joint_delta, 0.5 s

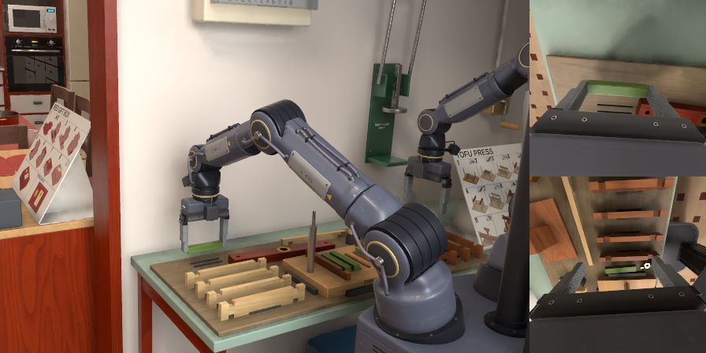R joints -7 20 -11 105 -19 56 94, 435 -265 953, 0 0 -100, -100 -4 0, 110. L joints 4 59 -7 52 -15 66 -3, 640 293 858, 1 0 -100, -1 -100 0, 95. Torso joints 500. Base. Camera -591 919 1402, 81 -53 -25, -53 -84 5

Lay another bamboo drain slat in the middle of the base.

L417368551790431372370485 B500500500
